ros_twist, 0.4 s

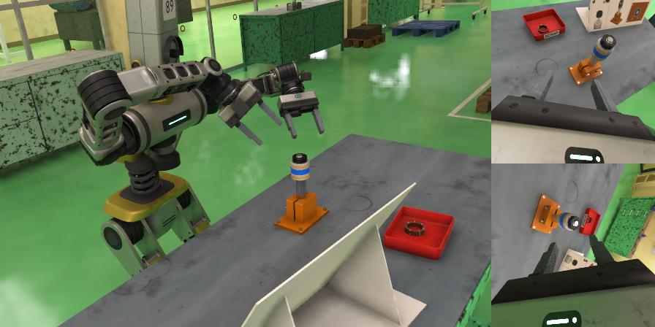R 411 6 266, 59 30 -75, 58 49 65, 60. L 427 193 201, 56 -50 -66, -67 -74 0, 72. Base. Camera 990 -914 663, -53 74 -40, 83 55 -9

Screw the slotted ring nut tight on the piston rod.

right_twist: {linear: {x: -0.037, y: -0.019, z: 0.021}, angular: {x: 0.04, y: -0.36, z: 0.38}}
right_gripper: {position: 0.060}
left_twist: {linear: {x: 0.000, y: 0.000, z: 0.000}, angular: {x: 0.00, y: 0.00, z: 0.00}}
left_gripper: {position: 0.072}
cmd_vel: {linear: {x: 0.000, y: 0.000}, angular: {z: 0.000}}
